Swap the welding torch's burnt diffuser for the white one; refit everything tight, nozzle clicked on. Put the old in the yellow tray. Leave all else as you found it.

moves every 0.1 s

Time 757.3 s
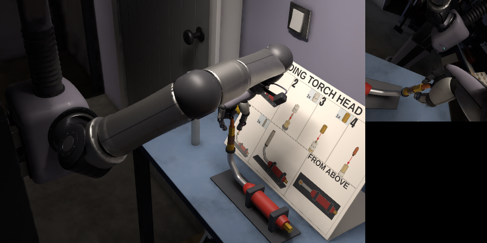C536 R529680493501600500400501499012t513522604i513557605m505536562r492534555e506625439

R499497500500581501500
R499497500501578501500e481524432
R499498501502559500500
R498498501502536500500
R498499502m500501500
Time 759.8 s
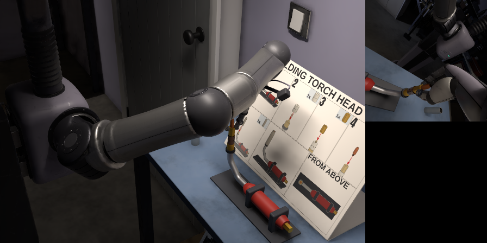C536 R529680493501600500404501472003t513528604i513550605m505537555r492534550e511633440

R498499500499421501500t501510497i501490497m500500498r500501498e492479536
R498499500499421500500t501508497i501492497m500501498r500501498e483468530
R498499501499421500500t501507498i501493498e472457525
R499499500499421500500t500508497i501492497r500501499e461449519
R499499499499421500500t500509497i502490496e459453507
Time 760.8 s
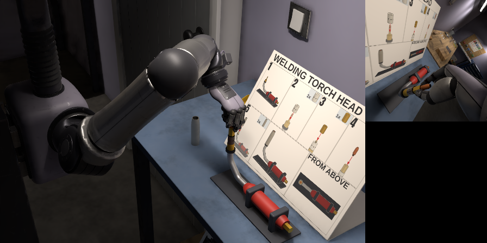C536 R529680493500600500573500432003t513528604i513550605m505538553r492536547e496613441

R499499501500421500500e504534426
R499499501500421500500e507551422
R499499501501421500500e508569423
R500499501501421499500
R500499501501421499500
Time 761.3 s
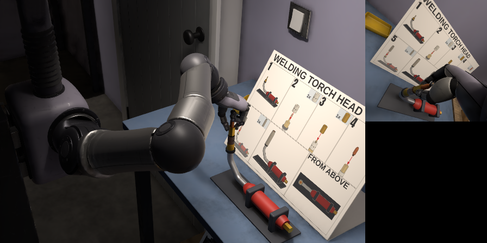C536 R529680493498600500595502530003t513529604i513550605m505538553r492536547e497631413

R500499501500422498500
R500499501501425499500
R500499501501444498500
R500499501502466498500
hold
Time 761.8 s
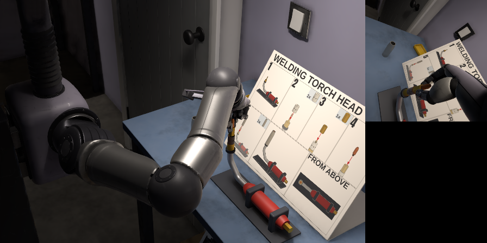C536 R529680493500600500546500589003t513529604i513550605m505538553r492536547e496647402

Rt501511496i502489496
Rt500506498i501493498
Rt500505498i501495498
Rt500504499i501496499
R499499501499501500500t500502500i500498500
R499499501499503500500t500501500i500501500
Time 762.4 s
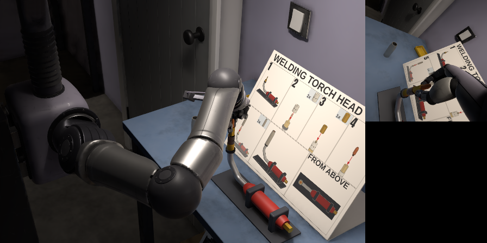C536 R529680493500600500544500590005t513527605i513551605m505538553r492536547e496647402

R499499501499510500500t500499500i500502500
R500500500500519500500t500497500i500503500
R499500500500536500500t500496500i500504500
R499500500500553500500
R499499501500566500500m500498503r500499504
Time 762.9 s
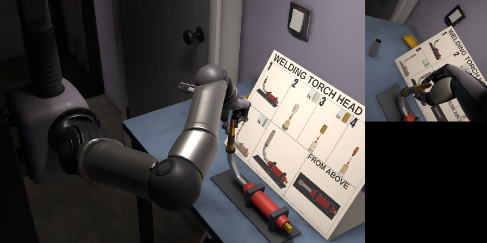C536 R529680493499600499575501566011t513523605i513555605m505538553r492536547e496644403

R499499501500573499500m500499506e508451539
R500499501501576499500t500499500i499501500m500499507r500499505
R500499501501577498500m500500502r500499504
R500498501500577498500m500500502r500499504
R499498501500577498500m500500502
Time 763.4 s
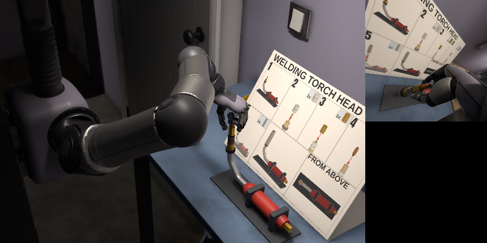C536 R529680493499600500596501472011t513522605i512556605m505536559r492534554e499625422

R499499502500577498500
R498499502499577499500e501480564
R498500501499576499500m500500502e495480562
R498499502499576499500e492484556
R498498502500576499500m500501501
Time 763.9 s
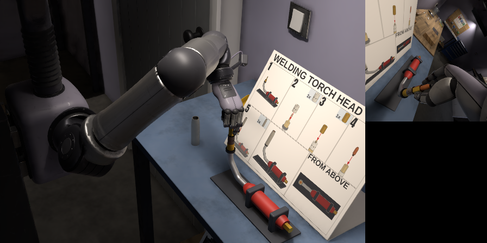C536 R529680493499600500526500403011t513522605i512557605m506536562r492534555e499615446

R499498502500576499500
R499498502500576499500
R499499501500576500500
R499499501500576500500
R499499501500576500500
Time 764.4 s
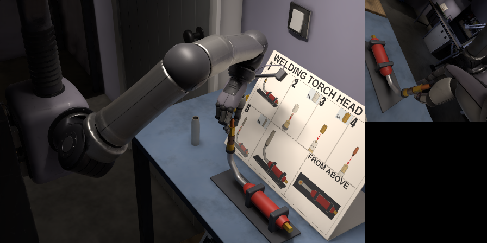C536 R529680493501600500432501427012t513522605i512557605m506537562r492534555e501617455

R499499501500576500500e511512475
R499499501500574501500e513518459
R499499501500556501500e512518460
R499499500500534501500
hold
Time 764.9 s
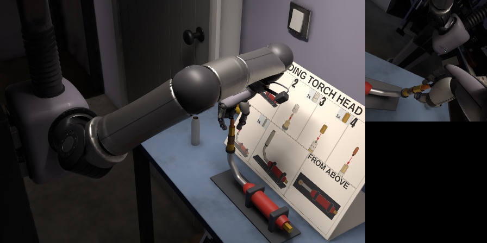C536 R529680493500600500400500496012t513522605i512557605m506537562r492534555e505622444

hold
hold
hold
Rt500504500i500497500
R499499500500499500500t500505500i501495500e502504498
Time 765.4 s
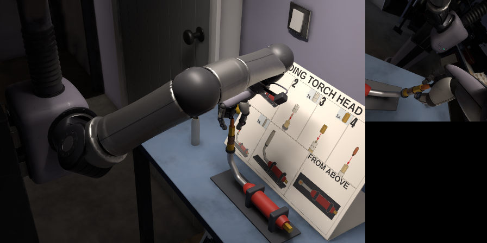C536 R529680493500600500400500498010t513524605i512556605m506537562r492534555e505623443

Rt500505500e504506496
R499499500500498500500t500505500i501495500
Rt500505500i500495500
R498499500500498500500t500500499i500497500
R498500500500498500500t500506498i500495498
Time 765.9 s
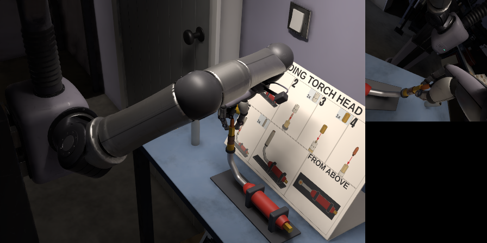C536 R529680493500600500400500496005t512527605i513551606m506537562r492534555e506624442

R499500500500496500500t501510496i502491496m500500497r500500498
R499500500500487500500t501512497
R499499500500475500500r500500497
R499499500500457500500t501511497i501491497m500500497
R499499500500441500500r500500498
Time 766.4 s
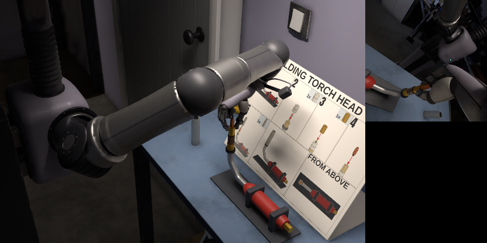C536 R529680493500600500403500475003t513528605i514550605m506537559r492534552e507625445

R498499500499431500500r500500498e497494524
R498499501499426500500t501510497m500500497r500500498e488484522
R498499501499424500500e476471521
R499499500499423500500t501512496i502489497r500500498e469464513
R499499499499423500500t501514496i502487496m500500498r500500498
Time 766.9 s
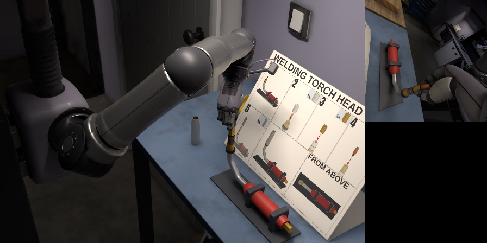C536 R529680493501600501475501403003t513529604i513550605m506538555r492534549e502618453

R499499499499423500500t501512496i502489496m500500498r500501498
R499499499499423500500t501513495i502487495m500500498
R500499499499423501500t501514495m500500498
R500499500499423500500t501515495r500501499
R499499500500424500500t501515495
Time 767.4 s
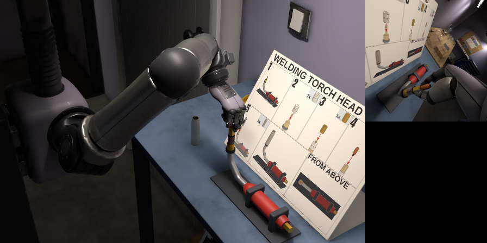C536 R529680493500600500570500428003t513528604i513549605m506538553r492535547e496613442

R499499500500424500500
R499499501500423500500e505545425
R499499501500423500500e507561424
R499498501501423500500e507574429
R500497501501424499500
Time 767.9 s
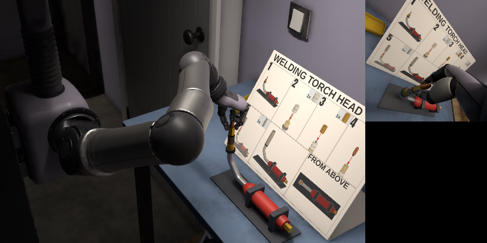C536 R529680493498600500598502522003t513529604i513550605m506538552r492536547e497629415

R500496501501427498500
R500496501501446498500
hold
hold
Rt501512496i502489496r500501500
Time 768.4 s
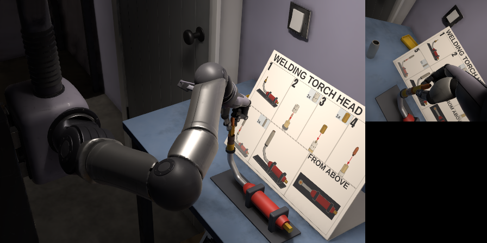C536 R529679493500600500570500571003t513529604i513550605m506538552r492536547e496644403

Rt500507498i501493498
Rt500506498i501494498m500500501
R499498500r500500501
R497492502m500500502r500499501
R493485506500502500500
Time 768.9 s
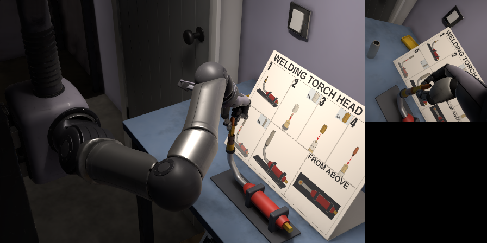C536 R529678493500600500570500571003t512528604i513551605m506538553r492536548e496644403

R482485517500506500500
R470490529500510500500
R460502539500515500500
R456514542500517499500t501507498
R463533535500514499500t501509498i501492498e511468544
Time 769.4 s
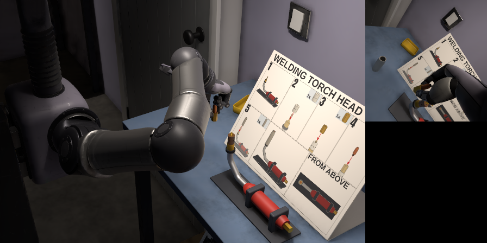C536 R517677505501600500580500559003t512528604i513551605m506538554r492535548e497631413

R474550524t501510497i501490497m500500499
R486562513t502511496i502489496r500501499
R493568506t502512496i502487496
R496570502t502514495i503486495
R497568501m500500499
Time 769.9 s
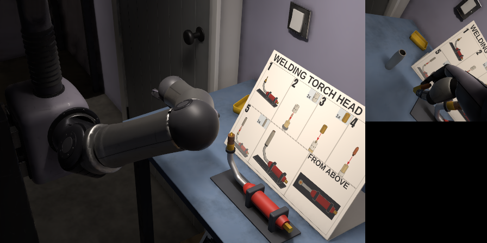C536 R513701509501600500583499555002t512529604i514550605m506538553r492536547e504629425

R498558501
R498546501e517521516
R499532500
R499521500t502511497i500489496
R499512500t502507498i499493497
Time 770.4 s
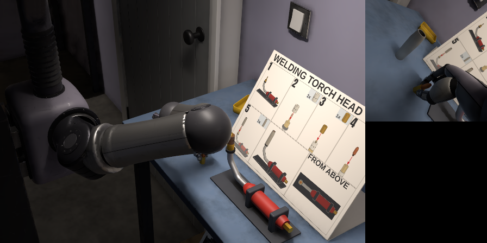C536 R513717509501600500583499555003t512529604i514550605m506538553r492536547e510636432

Rt502505499i499494498m500500501
Rr500499501
Rm500500502
Rt501507498
hold
Rt501505499i501496499
Rt500502500i500498500
R499499501500501500500t500499500i500501500m500500499
Rt500498500i500502500
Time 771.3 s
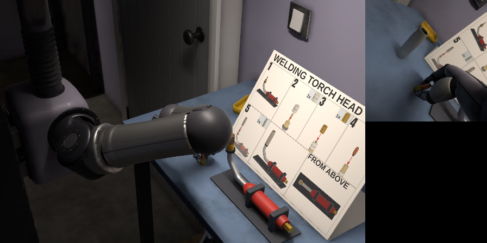C536 R512718509501600500583499555004t513528605i513552606m506538554r492535548e511637432

Rt500496500i500503500
R499500501500501500500t500495500i499504500
R499498501500502500500t500492500i499507500m500500502r500499503
R499488501i500506500m500499506r500499505
R499474501t500496500r500498505
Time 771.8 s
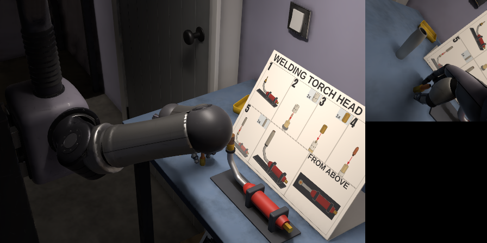C536 R512717509501600501584499554015t512520605i512558606m506537556r492535550e511637432

R499457501m499500505r500499504
R499443500m499500504r500500503
R499433500e477477476
R500428500e477480476
R502427498e478485476
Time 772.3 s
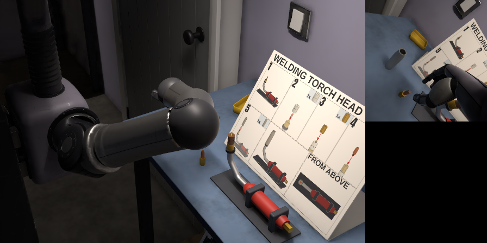C536 R513699509501600501585499553018t512518605i513560606m505536562r492534555e503628425

R507430493e480491475
R518442482e483504469
R531458470499502501500e488518464
R541479460499503501500
R544498458499504501500e497541464
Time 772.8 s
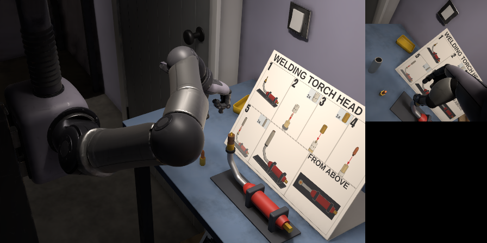C536 R521676502500600500585500552018t512518605i513560606m505536562r492534555e497631413

R534516468e502540473
R520529481
R508533493
R502531499
R499521501
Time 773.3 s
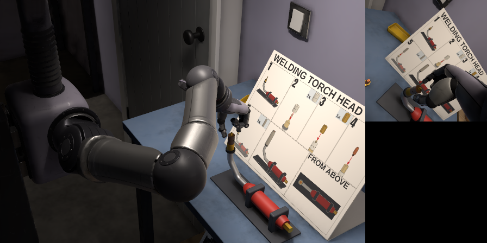C536 R529685493500600500587500550018t512518605i513560606m505536562r492534555e498642406

hold
hold
hold
hold
Rt500505500i499495500
Rt500506500i499494500
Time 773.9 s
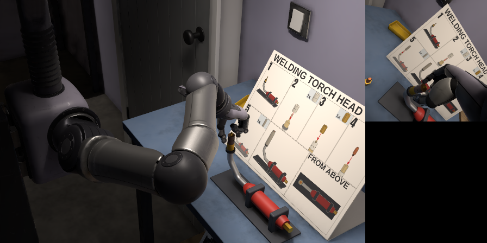C536 R529688493500600500587500550017t512519605i513560606m505536562r492534555e499643406

Rt500506500i500494500
Rt500505500i501493500
Rt500505500i501493500
Rt500505500i501493500
Rt500504499i500495499
